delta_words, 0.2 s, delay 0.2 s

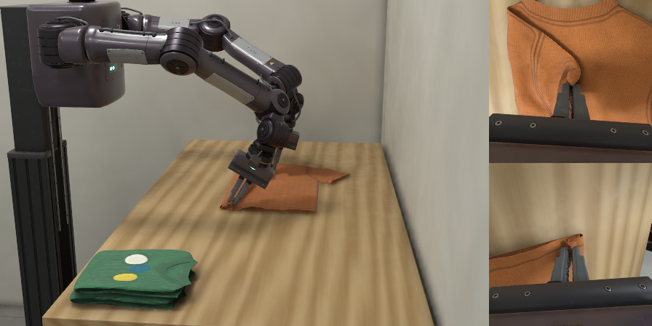R -35 568 1657, -50 87 6, -86 -50 10, 5. L 77 565 1953, -25 97 3, 96 26 -12, 3. Base. Camera 1393, 0 27 96, 100 1 0

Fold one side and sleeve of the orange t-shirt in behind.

R left 2 down 1 near 1 open 2 L left 1 away 1 close 3 B500500500
